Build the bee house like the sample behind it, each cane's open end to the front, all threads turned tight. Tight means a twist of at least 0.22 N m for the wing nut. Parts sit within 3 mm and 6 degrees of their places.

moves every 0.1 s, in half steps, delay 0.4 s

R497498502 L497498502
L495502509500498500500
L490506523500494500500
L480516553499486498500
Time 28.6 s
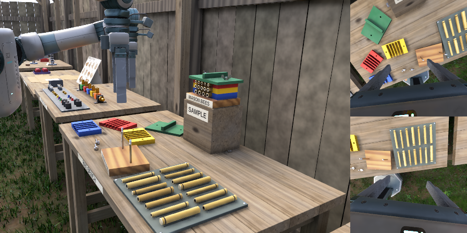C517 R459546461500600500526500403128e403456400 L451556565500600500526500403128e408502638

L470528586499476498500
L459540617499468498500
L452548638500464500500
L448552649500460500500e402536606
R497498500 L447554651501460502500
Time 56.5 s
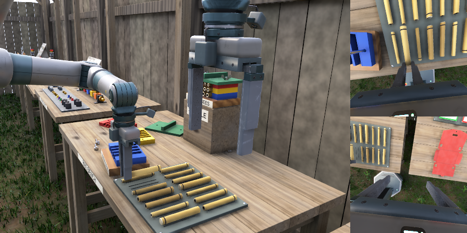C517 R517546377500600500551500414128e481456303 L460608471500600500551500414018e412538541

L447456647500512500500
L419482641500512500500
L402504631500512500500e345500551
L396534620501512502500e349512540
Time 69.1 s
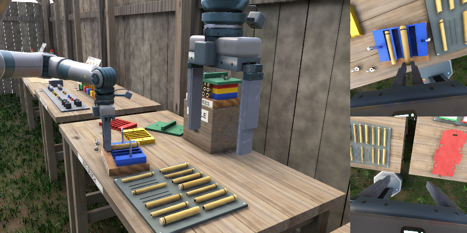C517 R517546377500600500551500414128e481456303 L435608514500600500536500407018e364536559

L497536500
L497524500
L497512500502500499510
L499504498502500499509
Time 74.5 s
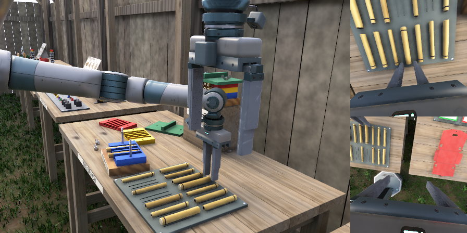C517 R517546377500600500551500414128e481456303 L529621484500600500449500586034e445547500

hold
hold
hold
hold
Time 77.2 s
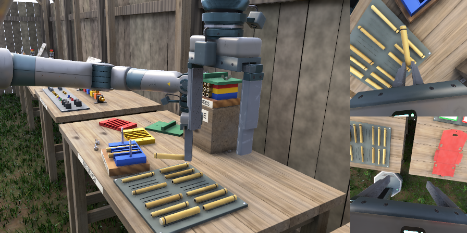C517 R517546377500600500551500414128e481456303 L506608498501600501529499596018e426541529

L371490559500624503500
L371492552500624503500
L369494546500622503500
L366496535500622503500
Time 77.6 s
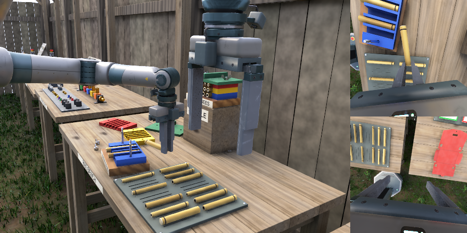C517 R517546377500600500551500414128e481456303 L487606509501600501583499556018e408539543

L360498524500622503500
L358502516500622503500
L359506510500622503500
L364510506500616503500
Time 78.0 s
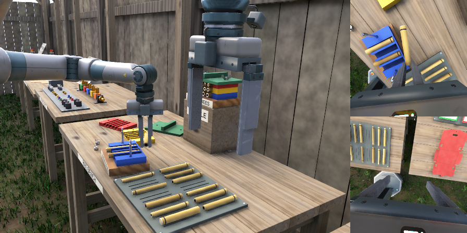C517 R517546377500600500551500414128e481456303 L466605517501600500600499491018e389537553

L375512505501608502500
L400512504501586502500
L426510502500564500500
L457506500498538501500e464492502
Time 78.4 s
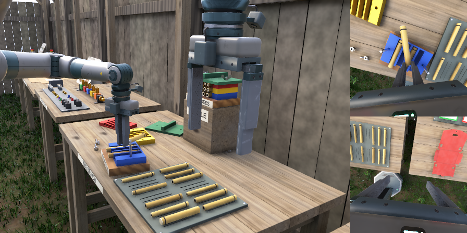C517 R517546377500600500551500414128e481456303 L444606519501600500572500431018e368536559

L479502499
hold
hold
hold
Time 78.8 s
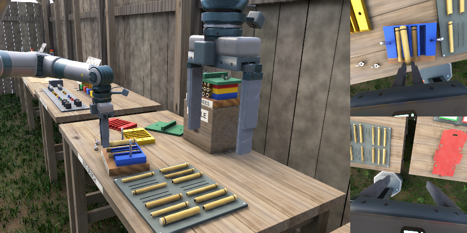C517 R517546377500600500551500414128e481456303 L430608520501600500538500408018e355535560

hold
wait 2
L500500497
hold
hold
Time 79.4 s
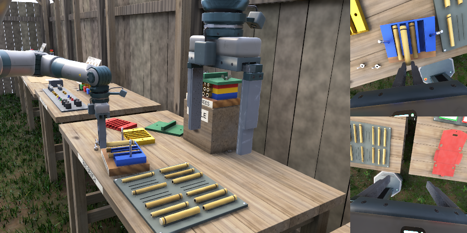C517 R517546377500600500551500414128e481456303 L430608520500600500536500407018e355535560

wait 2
L499502498
L499510498
L499522498
L499532498
L497536500
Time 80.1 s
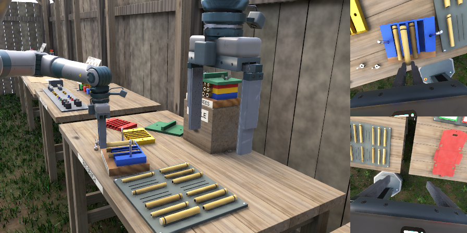C517 R517546377500600500551500414128e481456303 L430608520500600500536500407018e355535560

L498536501
L499524498
L500512500502500499510
L499504498502500499509
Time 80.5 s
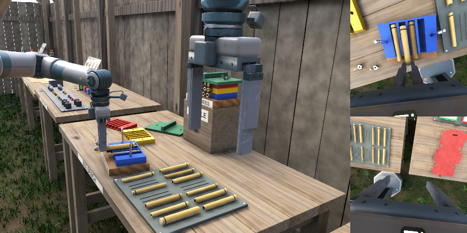C517 R517546377500600500551500414128e481456303 L430613520500600500536500407018e355537560

hold
hold
hold
hold
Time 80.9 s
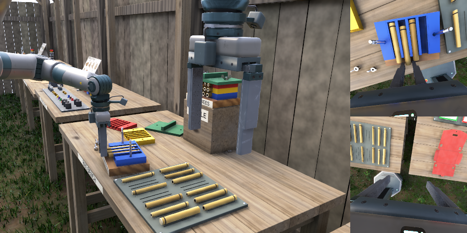C517 R517546377500600500551500414128e481456303 L430616520500600500536500407026e355538560

L499484498
L499466498
L499434498
L504408495500494503507
L529410472498468501500
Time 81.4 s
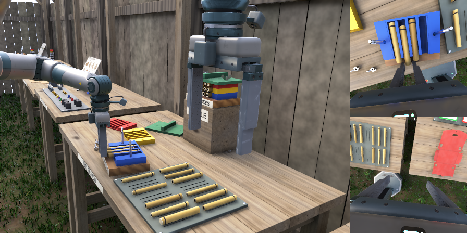C517 R517546377500600500551500414128e481456303 L430616520500600500536500407027e355538560

L557430443500436500500e595474492
L583460418500408500500
L598482404501392502500
L604496400500386500500
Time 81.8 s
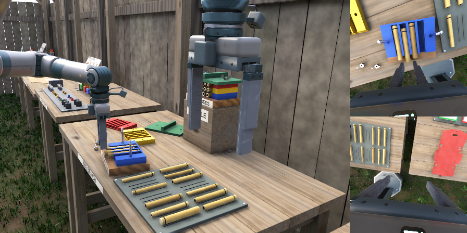C517 R517546377500600500551500414128e481456303 L431604519500600500540500408034e357534560

L605504397500382500500
L603510398499382498500
L605516397500380497500
L605520397500380497500e635526429
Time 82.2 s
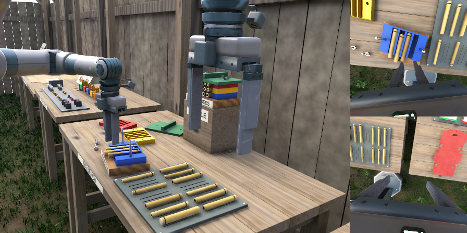C517 R517546377500600500551500414128e481456303 L446600505499600500582501442034e379533557

L606522398500380497500e629528421
L606524398500382497500e622526416
L604524400500382497500
L604524400500382497500
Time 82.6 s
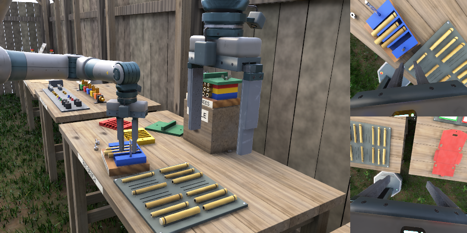C517 R517546377500600500551500414128e481456303 L463602489499600500600501504034e402537547

L604522400500382497500
L603522398500382497500
L604524400500380497500
L604524400500380497500
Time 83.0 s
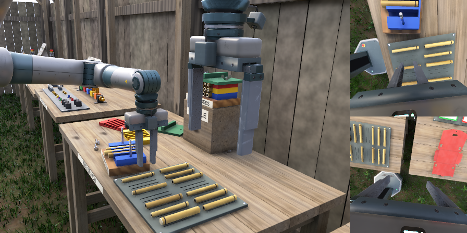C517 R517546377500600500551500414128e481456303 L480606472499600501577500564034e421542533

L606524401500382497500
L599522406500388497500
L590520413500398497500
L570514434500418497500
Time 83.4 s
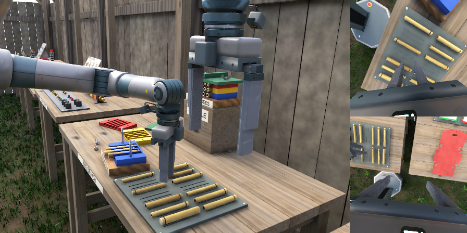C517 R517546377500600500551500414128e481456303 L497610456499600500521500598034e437546515

L551510451500440497500
L529506475500464497500
hold
L503500498500494497500
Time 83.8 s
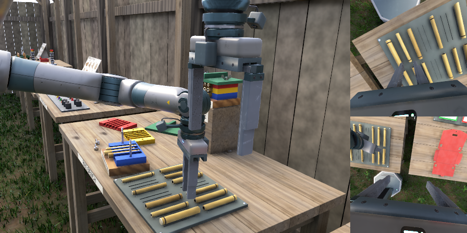C517 R517546377500600500551500414128e481456303 L512614441498600500464499593034e447549495

hold
hold
hold
hold
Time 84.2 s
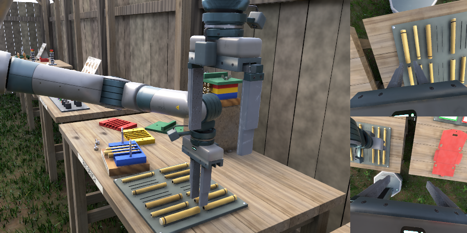C517 R517546377500600500551500414128e481456303 L516615438499600500450499586034e449549490

hold
L495496504
hold
hold
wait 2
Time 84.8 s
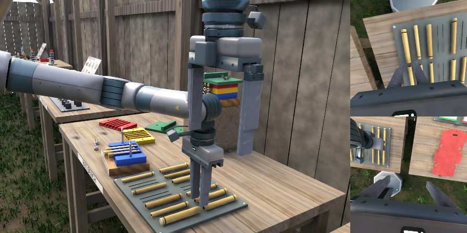C517 R517546377500600500551500414128e481456303 L516615438500600500450500586034e449549490

L501504502
L503514500
L503526500
L500534500
L498536501
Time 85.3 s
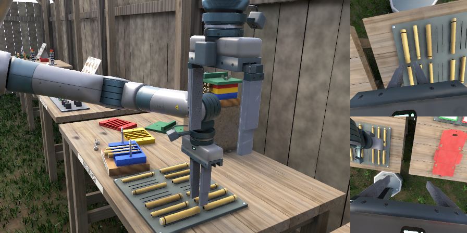C517 R517546377500600500551500414128e481456303 L516615438500600500450500587034e449549491

L498532501
L497522502
hold
hold
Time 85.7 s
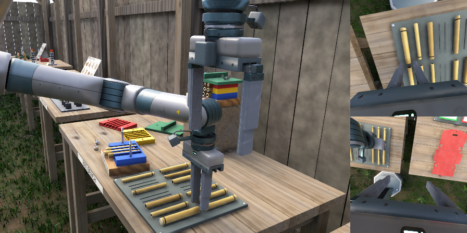C517 R517546377500600500551500414128e481456303 L517620438499600500450499587034e449552489

hold
L497498500499500498479
hold
hold
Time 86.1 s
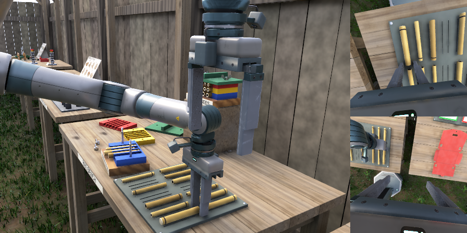C517 R517546377500600500551500414128e481456303 L517623438500600500450500587034e448553489

L497498500500500500500
L497498500500500500492
hold
hold
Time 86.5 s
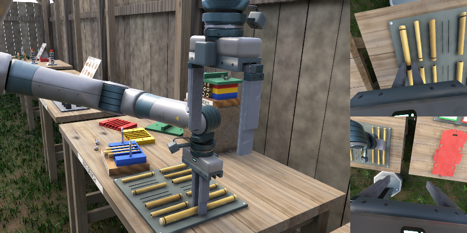C517 R517546377500600500551500414128e481456303 L517623438500600500450500587018e448553489

L498482501
L495464504500502500500
L490428510500510500500
L479398521500524500500
L465374542500546500500
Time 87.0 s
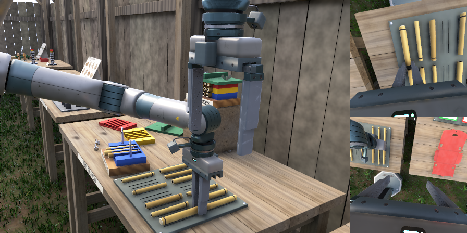C517 R517546377500600500551500414128e481456303 L517622438500600500450500587018e448553489

L448370560500568500500
L431378581500590500500
L419394595501606502500
L410408607501616502500
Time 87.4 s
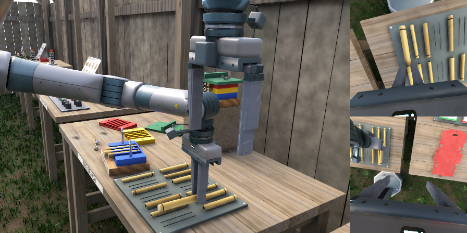C517 R517546377500600500551500414128e481456303 L515609441500600500460500592018e448546495

L407420609500622503500e427428614
L406426610500624503500e419436611
L403430610501626504500e415440603
L400434607501626502500e409448595
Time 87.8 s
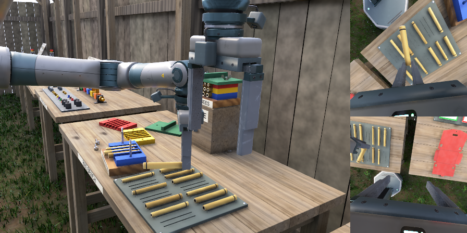C517 R517546377500600500551500414128e481456303 L504591455501600500512499599018e441535512

L399438605501626502500e401440591
L397442602501626502500e396446585
L393450597500626503500
L386460588500626503500
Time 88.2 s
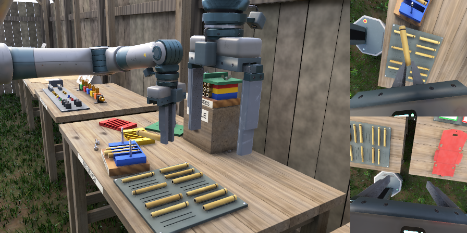C517 R517546377500600500551500414128e481457303 L489580472501600500573499569018e427525530

L381472581500626503500
L374498572501626502500
L370530564501624502500
L373566558501618502500e376548552
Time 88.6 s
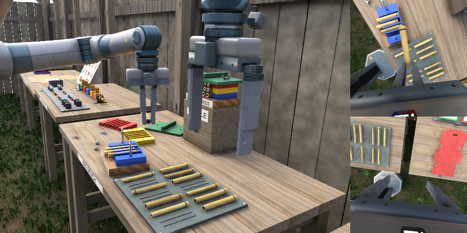C517 R517546377500600500551500414128e481457303 L473571488501600500600499506018e409518543

L381594551501608502500
L397608544501594502500
L413610534501578502500
L434592526501558502500
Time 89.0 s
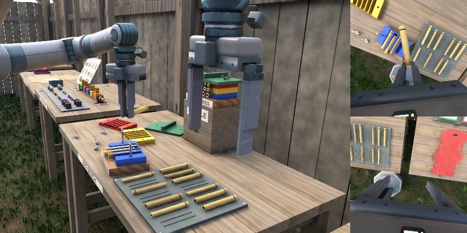C517 R517546377500600500551500414128e481457303 L453574499501600500581499441018e389523554

L453570518501540502500
L475542510500524500500
hold
hold
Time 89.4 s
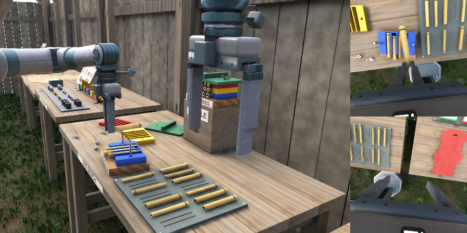C517 R517546377500600500551500414128e481457303 L438591505500600500546500411018e373533558

hold
hold
hold
hold
